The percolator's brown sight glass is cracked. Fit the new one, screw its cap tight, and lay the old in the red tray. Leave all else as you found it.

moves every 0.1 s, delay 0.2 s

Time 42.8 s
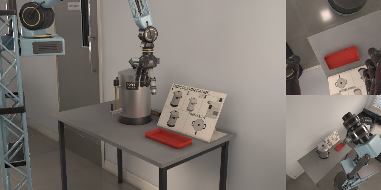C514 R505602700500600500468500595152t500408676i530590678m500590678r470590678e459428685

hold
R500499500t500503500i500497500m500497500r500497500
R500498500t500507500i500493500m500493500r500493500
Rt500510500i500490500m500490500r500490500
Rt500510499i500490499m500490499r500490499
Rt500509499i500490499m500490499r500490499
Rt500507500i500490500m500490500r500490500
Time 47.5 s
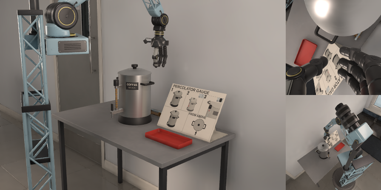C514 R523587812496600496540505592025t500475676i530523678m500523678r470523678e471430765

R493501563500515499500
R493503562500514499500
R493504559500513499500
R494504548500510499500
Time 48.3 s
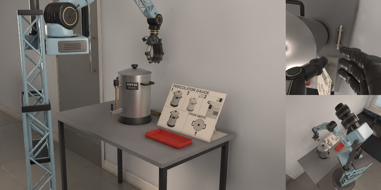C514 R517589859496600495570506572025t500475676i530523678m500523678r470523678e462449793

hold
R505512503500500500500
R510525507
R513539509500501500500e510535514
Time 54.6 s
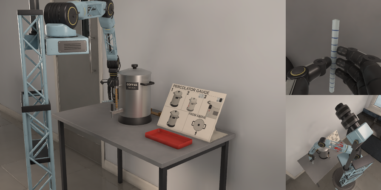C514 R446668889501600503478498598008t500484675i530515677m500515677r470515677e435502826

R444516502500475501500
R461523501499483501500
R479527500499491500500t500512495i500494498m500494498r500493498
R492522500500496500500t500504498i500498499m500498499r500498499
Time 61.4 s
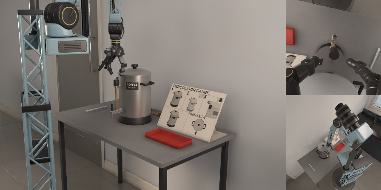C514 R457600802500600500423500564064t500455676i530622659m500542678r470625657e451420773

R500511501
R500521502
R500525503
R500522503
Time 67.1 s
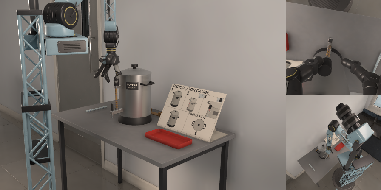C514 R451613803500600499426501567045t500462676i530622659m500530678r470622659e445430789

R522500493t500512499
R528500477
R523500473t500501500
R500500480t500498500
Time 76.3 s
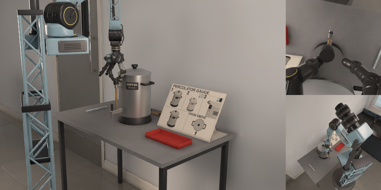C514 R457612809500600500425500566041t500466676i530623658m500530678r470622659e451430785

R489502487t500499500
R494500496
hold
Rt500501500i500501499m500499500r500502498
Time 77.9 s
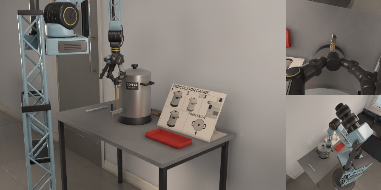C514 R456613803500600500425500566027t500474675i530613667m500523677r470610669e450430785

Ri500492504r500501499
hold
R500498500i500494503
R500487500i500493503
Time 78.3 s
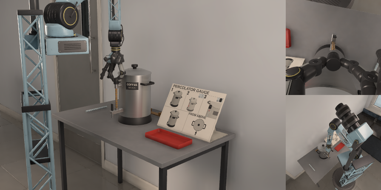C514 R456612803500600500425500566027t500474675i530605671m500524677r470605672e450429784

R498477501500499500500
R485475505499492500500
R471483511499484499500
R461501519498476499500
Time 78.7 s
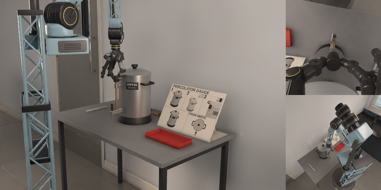C514 R456607803500600500425500566027t500474675i530596676m500524677r470603673e449425780

R458519522498472500500
R465535523498471500500
R473545523499472501500
R479551523500475501500
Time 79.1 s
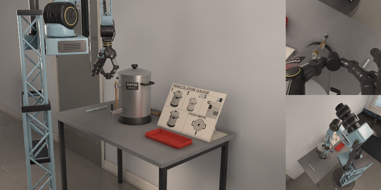C514 R441606810501600498408502538026t500474675i530595676m500524677r470603673e438425787

R484554522500477501500
R484554521500478501500
R484554520500478501500
R484554520501476500500
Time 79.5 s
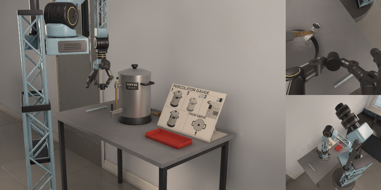C514 R432625819501600497400501505026t500474675i530595676m500524677r470603673e431444807

R484554520501475500500
R484554519502474501500
R486554518503473501500
R489551515503476501500
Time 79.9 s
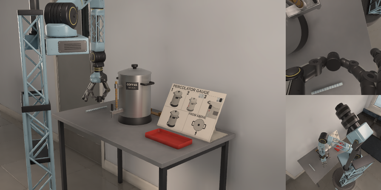C514 R425649828501600496405500470026t500474675i530595676m500524677r470603673e424468821

R491545512503482501500
R497534506502490500500
R499522502501496500500t500517494m500474490r500504498
R500513501501499500500t500506498m500491497r500501499
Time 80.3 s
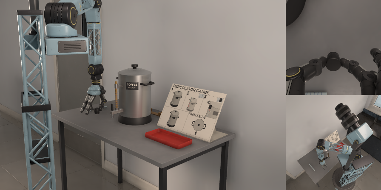C514 R419674836500600499424499436026t500474675i530595676m500524677r470603673e416490829

R500508500t500499500m500499500r500499500
R500504500m500500499
Rt500499500m500500499r500500501
Rr500501500
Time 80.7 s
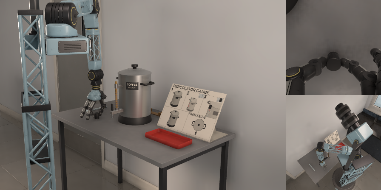C514 R419681837500600500426500433028t500473675i530595676m500525678r470604673e412497831

Rt500497500i500504498m500503500r500503498
R500500500t500492500i500512494m500507500r500509495
Rt500492501i500517491m500508501r500508494
Rt500495501i500516490m500505501r500516488
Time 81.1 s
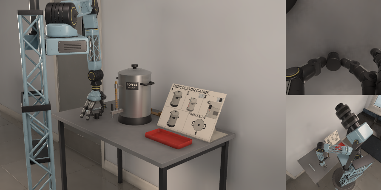C514 R419681837500600500426500433033t500471675i530595676m500527677r470605672e411497831

R500497500t500501501i500519486m500499501r500517486
R500486500t500505500m500495500
R501472499499499498500t500506500m500495500r500511491
R503461494496496491500t500506500m500495500
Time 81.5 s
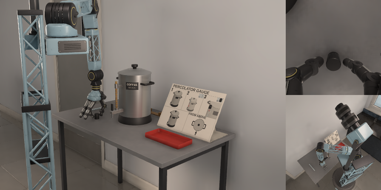C514 R419681837500600500426500433045t500465676i530616664m500533678r470614666e411497831

R505456489492493483500t500502500m500499500
R506459485488491476500t500507498i500498502m500490497r500501499
R508464482486490473500t500502500i500501500m500498500r500501499e446483496
R510466480486490472500t500504499i500500501m500495499e442494496
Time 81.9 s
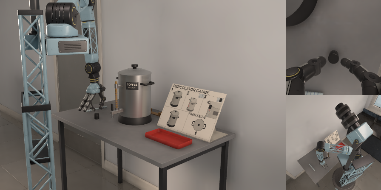C514 R421666835512599495430505429034t500471676i530624657m500528678r470624658e403483829

R510464478486490471500t500510497i500496504m500486496r500497502
R513462477485490470500t500500501i500500499m500501501r500500499
R514461476485490471500t500497501i500502498
R515462476485490471500r500503498
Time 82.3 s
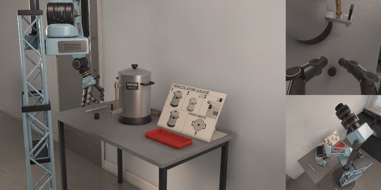C514 R426650826550585482446514417020t500476675i530623658m500519676r470623658e380477827

R515464476485490470500
R514467477485490470500
R513469478485490471500
R515472479486490471500
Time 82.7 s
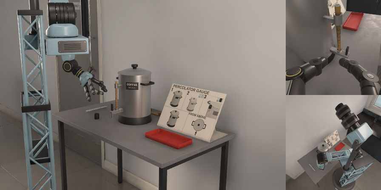C514 R432633816582553477465513407027t500474676i530625656m500524678r470626656e360483824

R517476481487491473500
R520483485490493479500
R522490490494496487500
R515496495497498493500
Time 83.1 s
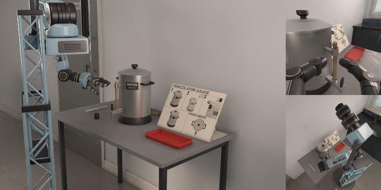C514 R439620807598513483482504402027t500474676i530625656m500524678r470625657e343499821

hold
hold
R500500499
hold
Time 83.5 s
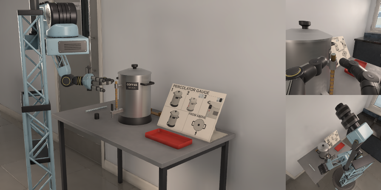C514 R445617805599500487487500401027t500474676i530625656m500524678r470625657e341507821

hold
hold
R501500499
Re498501499
hold
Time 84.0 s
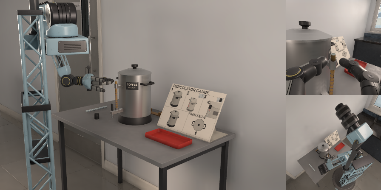C514 R445617804599500487487500401027t500474676i530625656m500524678r470625657e341508821

hold
hold
R511500498
R521500496t500501500m500498500
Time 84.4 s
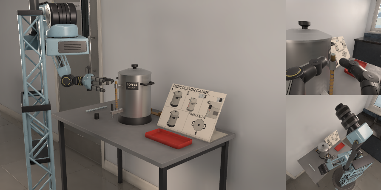C514 R445617804599500486486500401027t500474676i530625656m500524678r470625657e340508820

R521500496t500501500m500499500
R513500497t500505499i500497502m500492498r500499501
R505499498t500501500i500500501m500498500r500499500
Rm500499500
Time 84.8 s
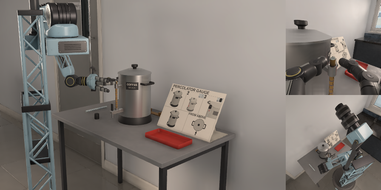C514 R452617803599500486486500401026t500474676i530625656m500523678r470625657e343510822

Rt500507498i500497503m500490497r500499501
R500500500t500500501i500501500m500499500r500504497
Rt500503501m500498501
Rt500503501m500499502
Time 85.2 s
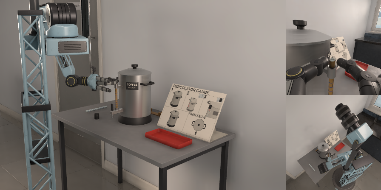C514 R453617803599500487487500401014t500478675i530623658m500515676r470620661e344510822

Rt500504500m500497501
Rt500505500m500497500
Rt500504498i500499501m500494497r500502498
Rt500511495i500495504m500483492r500499501
Rt500517492i500493506m500474487r500495504
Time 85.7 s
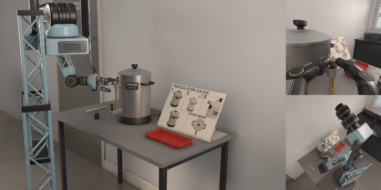C514 R453617803599500487487500401012t500480676i530625657m500515678r470622659e344510822

Rt500518492i500493506m500474487r500492507
Ri500492506m500474487r500491507
Ri500492506r500492506
Ri500492506r500493505
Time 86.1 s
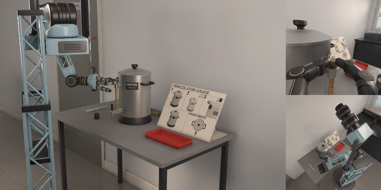C514 R453617803599500487487500401008t500482675i530620661m500513677r470619662e344510822

Ri500492505
R500498500i500493505
R500489500
R500477499i500496502
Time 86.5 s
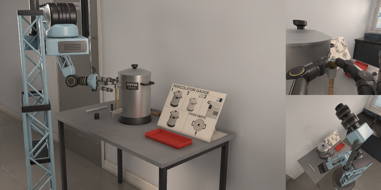C514 R453617803599500487487500401008t500482675i530609669m500513677r470609670e344510822

R500464499i500502499
R500454500i500502498e494455493
R500450500i500499500
R500449499
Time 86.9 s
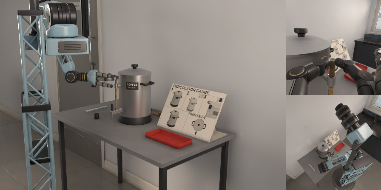C514 R453610803599500487487500401007t500482675i530603673m500513677r470608670e343501821

R501449499i500495503
R501449500i500495503
R500451499501501499500
R501456495503504498500e504458485
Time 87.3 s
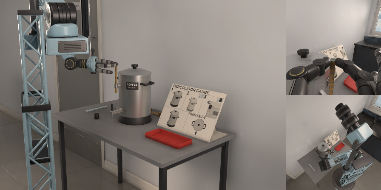C514 R453589803599501487487500401007t500482675i530603672m500513677r470608670e342479817

R505473485508512496500e509479495
R508493476513519494500
R512509471516524493500
R513517469518526493500
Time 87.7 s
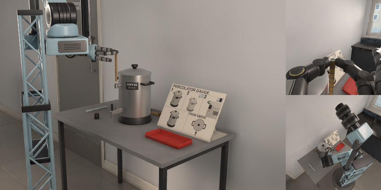C514 R454568799598500479479506402007t500482675i530599675m500513677r470608670e345461811

R514520467519526492500
R515522468519526492500
R516524470520526492500e541516518
R518525472520526491500
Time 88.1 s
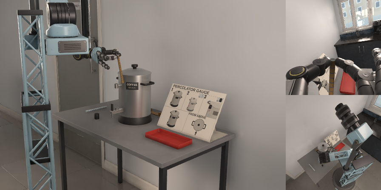C514 R459574786584500446449533420007t500482675i530599675m500513677r470608670e357467819

R519525473520525490500
R519525474521524490500
R520525477521523490500
R522526479521523490500
